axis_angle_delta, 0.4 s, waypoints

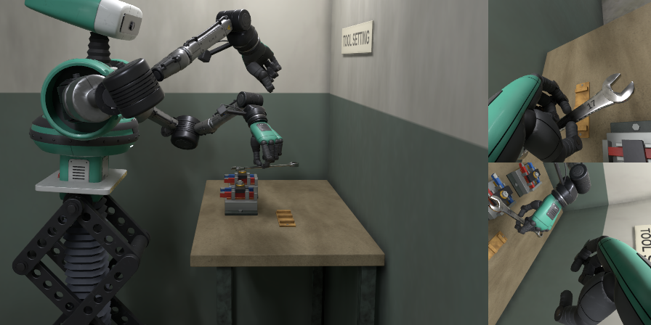R 487 -139 360, 57 -1 -82, 1 100 0, 17, tips 17 24 106, 17 70 108, 7 43 74, -10 40 66, -22 39 59. L 474 37 132, 2 -5 -100, -41 91 -5, 4, tips 18 -32 106, 19 -60 108, 6 -44 68, -10 -41 60, -21 -41 54. Base. Camera 374 -1639 442, 3 98 -17, 100 -3 0

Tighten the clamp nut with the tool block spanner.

right position: 0.0 0.0 0.0; gripper: 1.7; index: 0.0 0.0 0.0; middle: 0.0 0.0 0.0; ring: 0.0 0.0 -0.1; little: 0.0 0.0 0.0
left position: 1.2 10.2 -1.5; rotation: -0.03 0.00 1.00 10.4; gripper: 0.0; thumb: 0.0 -0.2 -0.2; index: 0.1 0.5 -0.3; middle: 0.0 0.0 0.0; ring: 0.0 0.1 0.0; little: 0.0 0.0 0.0
base: 0.0 0.0 0.0
